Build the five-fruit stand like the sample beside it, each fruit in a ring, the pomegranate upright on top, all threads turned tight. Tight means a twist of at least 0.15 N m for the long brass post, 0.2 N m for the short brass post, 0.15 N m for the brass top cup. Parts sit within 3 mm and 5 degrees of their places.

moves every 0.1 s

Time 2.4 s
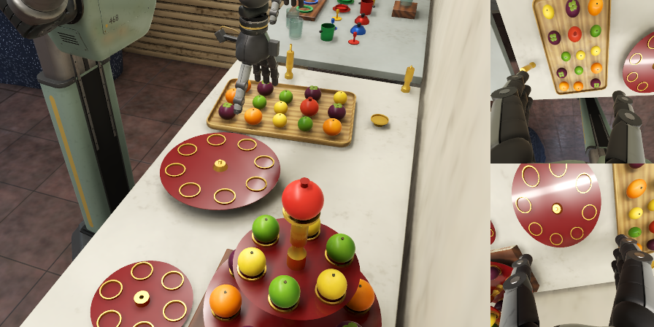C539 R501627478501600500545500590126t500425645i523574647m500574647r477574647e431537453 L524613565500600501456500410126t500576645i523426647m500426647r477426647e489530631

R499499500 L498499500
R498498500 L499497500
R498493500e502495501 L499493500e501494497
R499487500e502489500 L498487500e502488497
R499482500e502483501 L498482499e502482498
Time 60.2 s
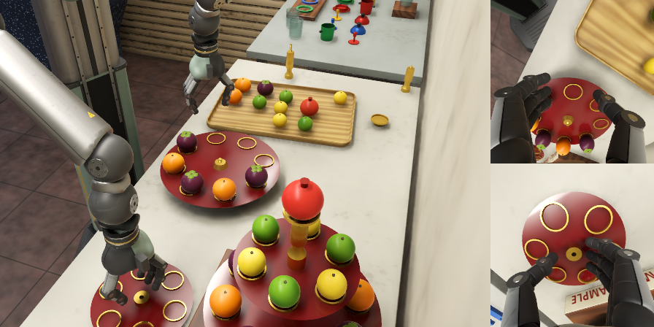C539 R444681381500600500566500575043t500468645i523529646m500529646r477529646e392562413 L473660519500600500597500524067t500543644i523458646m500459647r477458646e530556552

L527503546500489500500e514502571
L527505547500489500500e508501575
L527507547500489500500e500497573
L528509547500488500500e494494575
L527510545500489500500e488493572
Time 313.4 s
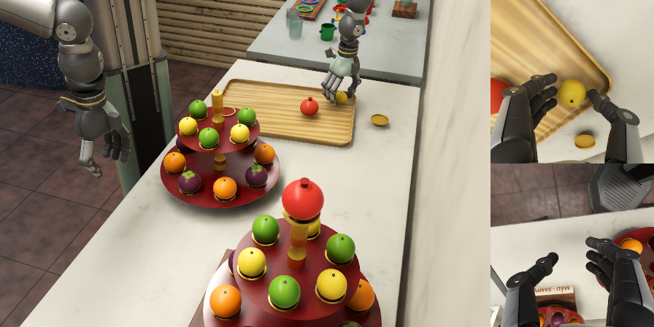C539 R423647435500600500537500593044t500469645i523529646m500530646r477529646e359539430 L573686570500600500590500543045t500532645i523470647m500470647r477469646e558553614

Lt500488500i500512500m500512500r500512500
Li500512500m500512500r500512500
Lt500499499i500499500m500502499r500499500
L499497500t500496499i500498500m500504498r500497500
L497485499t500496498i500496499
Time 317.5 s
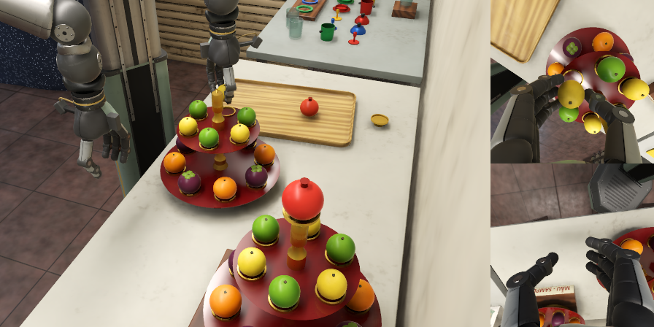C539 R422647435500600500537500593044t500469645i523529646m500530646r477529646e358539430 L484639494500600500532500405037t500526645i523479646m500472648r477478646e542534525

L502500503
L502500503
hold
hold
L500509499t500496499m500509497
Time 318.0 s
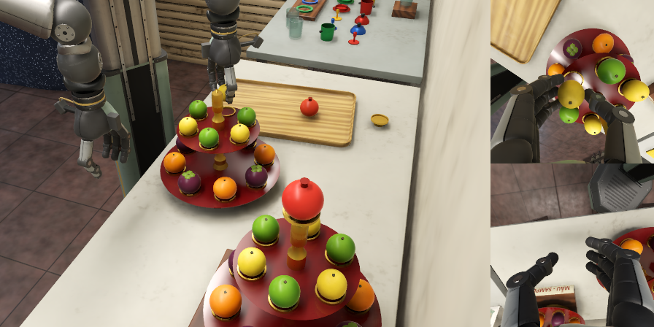C539 R423647435500600500537500593044t500469645i523529646m500530646r477529646e358539430 L484639495500600500532499405037t500526645i523479646m500472648r477478646e542534525

L499519498
L500520499
L500515500t500497500m500506499
L500509501t500499500m500502500
Lt500499500m500499500
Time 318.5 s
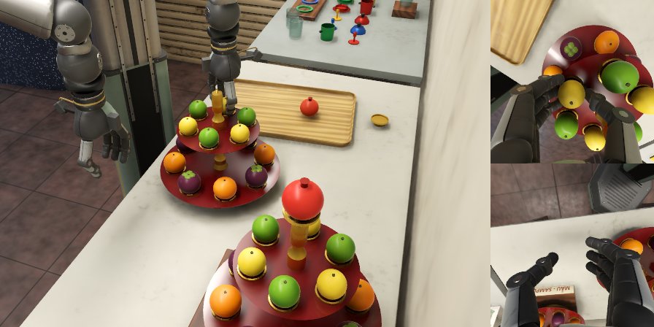C539 R423647435500600500537500593044t500469645i523529646m500530646r477529646e358539430 L484647493500600500532500405037t500528645i523479646m500473647r477478646e541541523

Lt500500499i500499500m500499500r500499500
Lt500501500i500498500m500499500r500498500
Lm500499500
Lt500503500i500496500m500497500r500496500
Lt500508500i500491501m500493500r500492501
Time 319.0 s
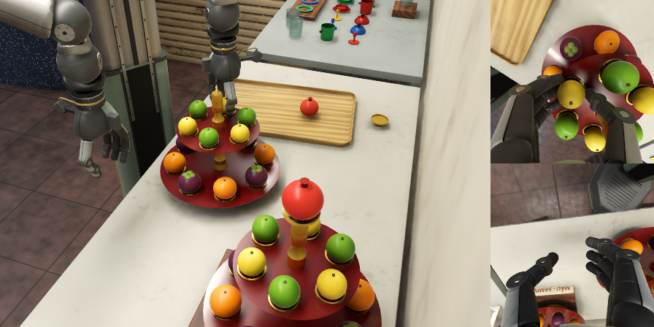C539 R423647435500600500537500593044t500469645i523529646m500530646r477529646e358539430 L484647493500600500532499405041t500529645i523477646m500470647r477476646e541541523

Lt500509500i500489501r500490501
Lt500506500m500496500
Lr500495500
hold
Lm500500499
Li500499500r500499500
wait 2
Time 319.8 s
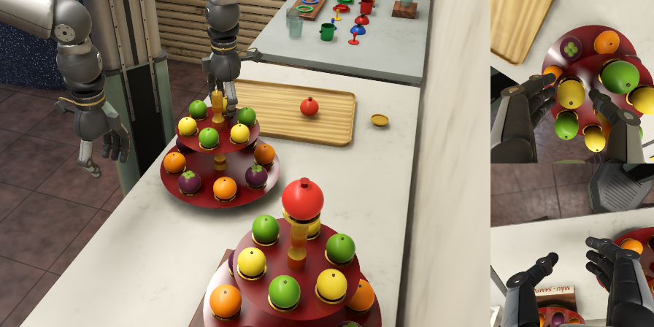C539 R423647435500600500537500593044t500469645i523529646m500530646r477529646e358539430 L484647493500600500532499405053t500536645i523466647m500465646r477466647e541541523

L500485501
L501472502
L508471505
L517478509500498500500t500502500i500498500m500499500r500498500
L530489514500494500500t500505500i500495500m500495500r500495500
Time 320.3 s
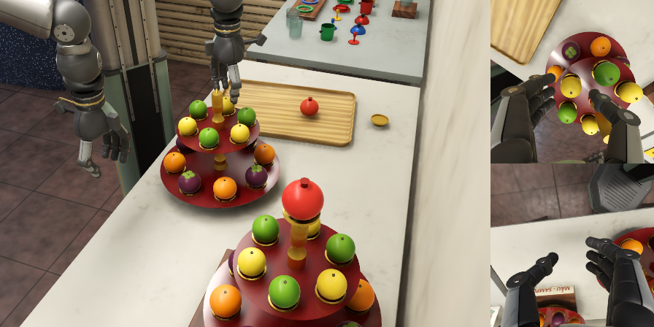C539 R422647435500600500537499593044t500469645i523529646m500530646r477529646e358539430 L487637495501600499533499406054t500536645i523466647m500465646r477466647e545533528

L542499518500491500500t500507500i500492500m500493500r500492500e527496538
L548505521500489501500i500494500e528500545
L548509521500488501500r500496500e524505545
L547513521500487500500e519508542
L547515520500486500500
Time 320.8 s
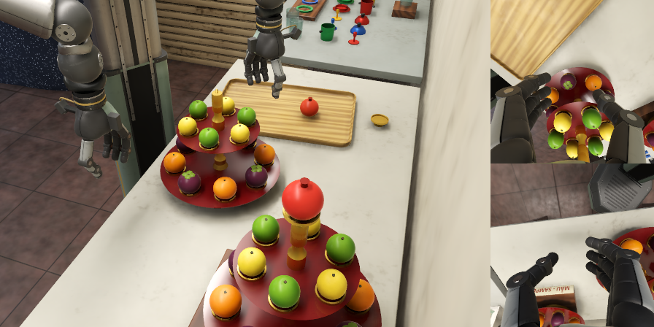C539 R423647435500600500537500593044t500469645i523529646m500530646r477529646e358539430 L510639504500600500550500413066t500542645i523459647m500459646r477458647e558534552

L547516520500485500500t500501500
L547517520500484499500
L545517519500484500500
L546518519500484500500
L545518519500484500500e503506528
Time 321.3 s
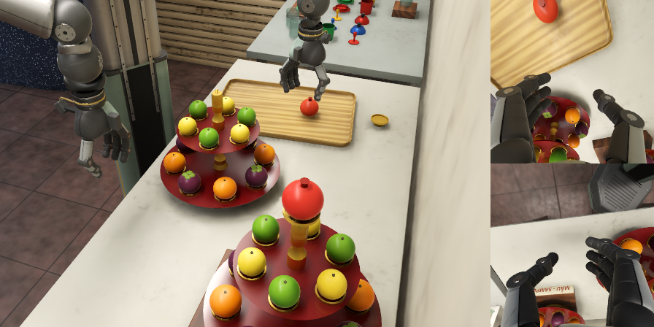C539 R423647435500600500537500593044t500469645i523529646m500530646r477529646e358539430 L535649515499600500573500431067t500543645i523459647m500458646r477458647e564540574

L544518519500483500500
L544519519500484499500
L544520519500484499500
L544520518499484500500e499515519
L544520518499485500500
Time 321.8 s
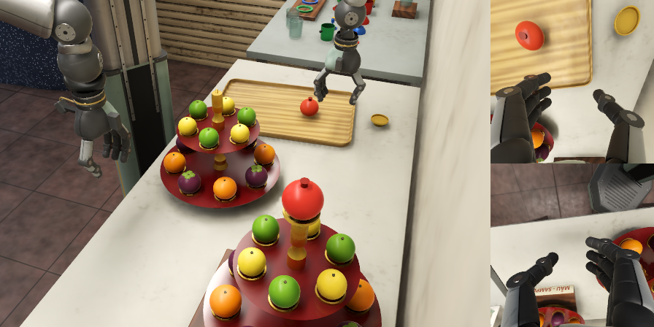C539 R423647435500600500537500593044t500469645i523529646m500530646r477529646e358539430 L563661526500600500592500460067t500543645i523459647m500458646r477458647e564546587

L543521518500485500500
L544522518500486500500
L542523518500487500500
L542524518500488499500
L540524517500490499500
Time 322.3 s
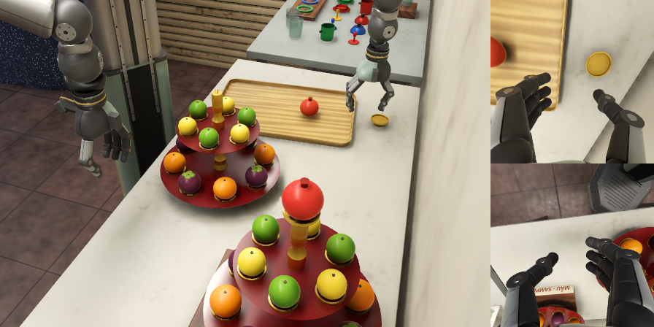C539 R423646435500600500537500593044t500469645i523529646m500530646r477529646e358539430 L585672535499600500598501483067t500543645i523459647m500458646r477458647e564552588

L536524515500492499500
L524518510499495499500
L514512507
L506505504
hold
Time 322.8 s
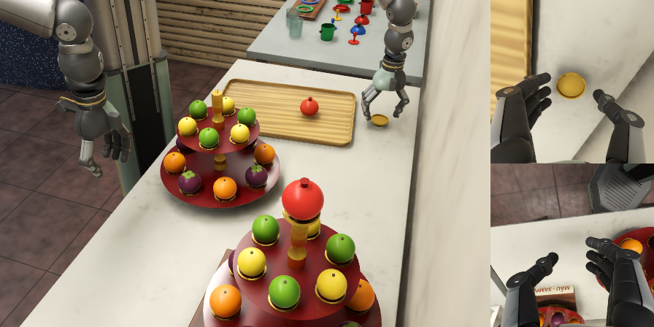C539 R423647435500600500537500593044t500469645i523529646m500530646r477529646e358539430 L599683541500600500600500493067t500543645i523459647m500458646r477458647e563559583

hold
L499499500
hold
L498491499t500497500i500503500m500504501r500503500
L495477498t500495500i500505500m500505501r500505500
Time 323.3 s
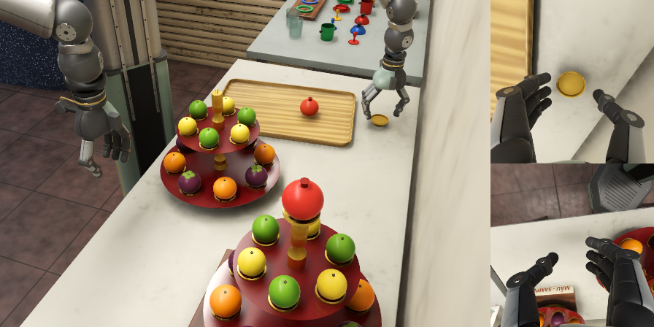C539 R423647435500600500537500593044t500469645i523529646m500530646r477529646e358539430 L599682541500600500600500492067t500543645i523459647m500459646r477459647e563558584

L488465494m500505500e503479510
L478460487t500497500i500501500m500501500r500501500
L470461481501501500500t500495500i500503500m500503500r500503500
L466463477t500499500i500501500m500501500r500501500
L464466475500501501500t500496500i500503500m500503500r500503500
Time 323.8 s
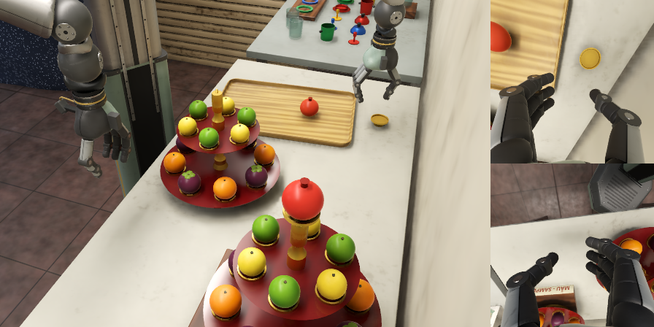C539 R423646436500600500537500593044t500469645i523529646m500530646r477529646e358539430 L587662533501600500600499492056t500537645i523464647m500464647r477463647e564548590

L462468475500501501500t500501500i500501500m500500499r500501500
L461470475500502500500m500500499
Re501499500 L460471475t500501500i500499500m500499500e501488483
L459472474
L459473474501501501500
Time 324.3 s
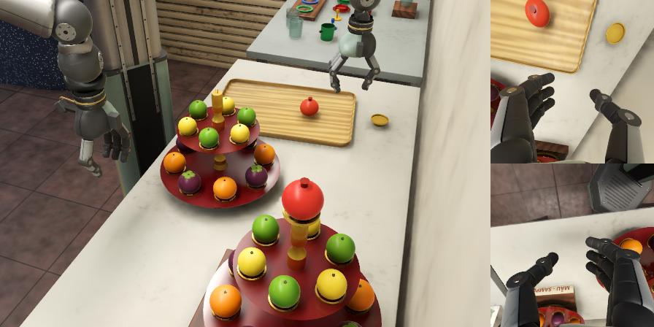C539 R423646435500600500537500593044t500469645i523529646m500530646r477529646e359538430 L567646518500600499599499490056t500538645i523464647m500464646r477464647e564542585

L459474474501502501500
L459475474500502500500
L458477475e496483467
L457477475500501500500e494477464
L457478475500502501500e491477462
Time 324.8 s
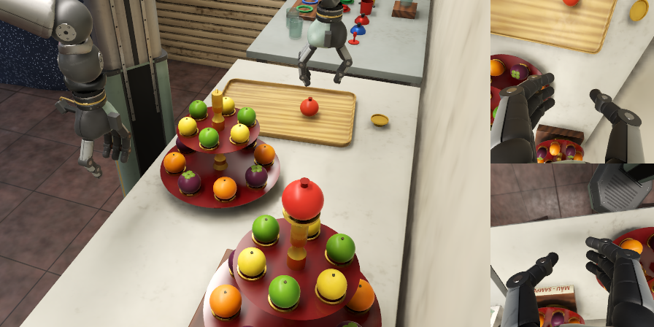C539 R423647435500600500537500593044t500469645i523529646m500530646r477529646e359539430 L544633503500600499599499487056t500538645i523464647m500463647r477464647e563534569

L456480475e488478460
L455480475500502500500e485482458
L455481475e482482458
L454483475500501501500e479479459
L454485476500501501500e477484460
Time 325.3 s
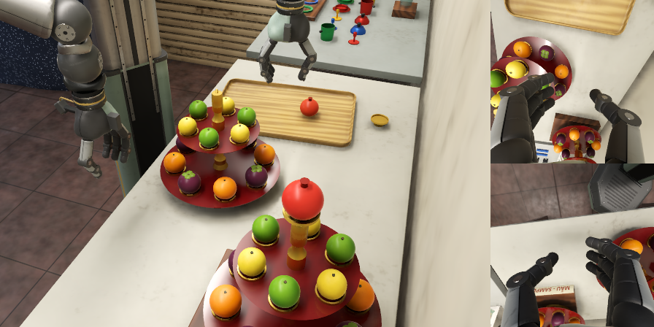C539 R423647435500600500537500593044t500469645i523529646m500530646r477529646e359538430 L518622487500600500599500484056t500538645i523464647m500463647r477464647e554522548

L453486477500502500500e476491461
L453489478e475496462
L452492478500501501500e472497462
L451495479500501501500
L451500482
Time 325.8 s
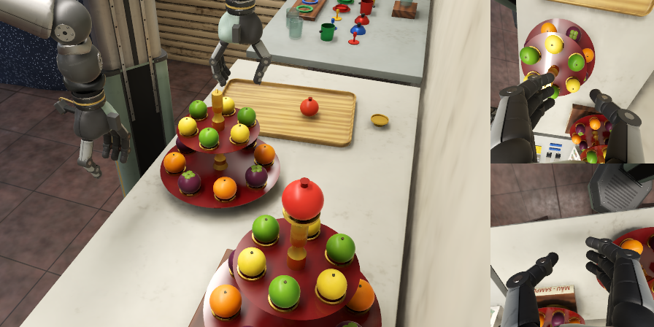C539 R423647435500600500537500593044t500469645i523529646m500530646r477529646e359538430 L491618474500600500598500482056t500538645i523464647m500463647r477464647e540519527

L450505484499502500500
L452513488e464504468
L453522493500501500500e462504470
L461528499e470512476
L471531505e481520483
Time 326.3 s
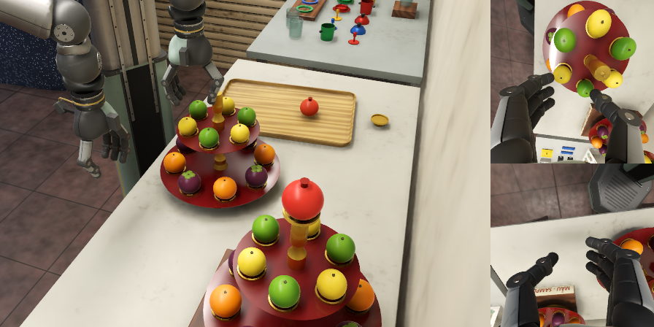C539 R422647435500600500537500593044t500469645i523529646m500530646r477529646e359538430 L467629469500600500598500480056t500538645i523464647m500463647r477464647e521522510

L483526507e489519489
L492516506e496511495
L497510505
L497507504
L497505503
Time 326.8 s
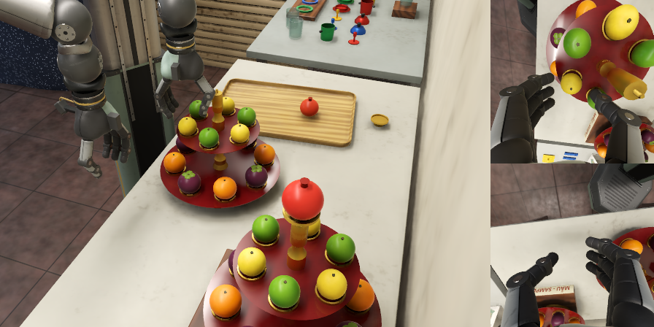C539 R423647435500600500537500593044t500469645i523529646m500530646r477529646e359538430 L463637471500600500598500480056t500538645i523464647m500463647r477464647e517529506

hold
hold
hold
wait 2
L500511500
L500522498
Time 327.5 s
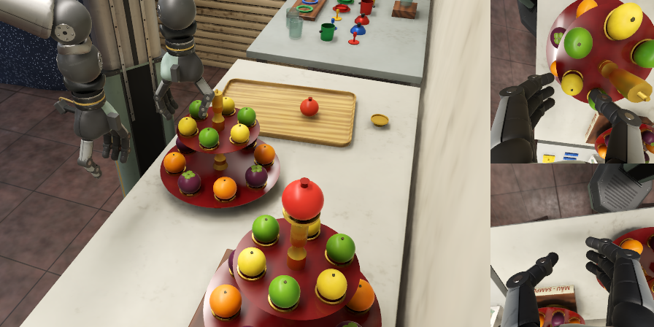C539 R423647435500600500537500593044t500469645i523529646m500530646r477529646e359538430 L462639471500600500598500480056t500538645i523464647m500463647r477464647e517530506

L500523499
L500517500
L501509501
L501502502499501501500
L500499502
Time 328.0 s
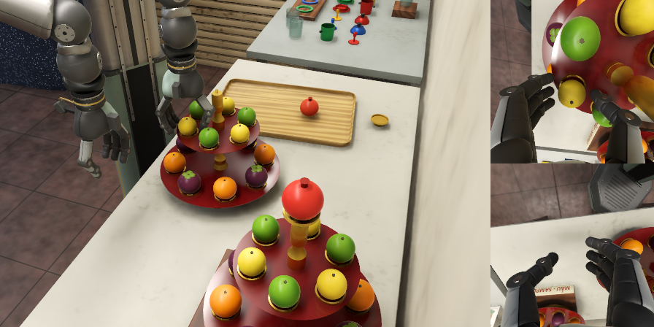C539 R423647435500600500537500593044t500469645i523529646m500530646r477529646e359538430 L462647471500600500598500480056t500538645i523464647m500463647r477464647e516536505

Lt500498500i500502500m500502500r500502500
Lt500495500i500505500m500505500r500505500
Lt500491500i500509500m500508500r500509500
Lt500489500i500511500m500511500r500511500
Lt500488500i500512500m500512500r500512500
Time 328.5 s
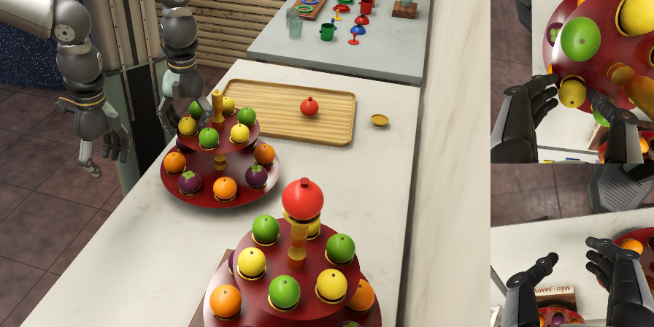C539 R423647435500600500537500593044t500469645i523529646m500530646r477529646e359538430 L462647471499600500598501479043t500531645i523471647m500470647r477471647e516536505

Lt500487500i500512500m500512500r500512500
Lt500498499i500500499m500501499r500500499
Lt500496498i500498499m500503498r500498499
Lt500497498m500504498
L500497501t500492499i500503500m500509499r500503500
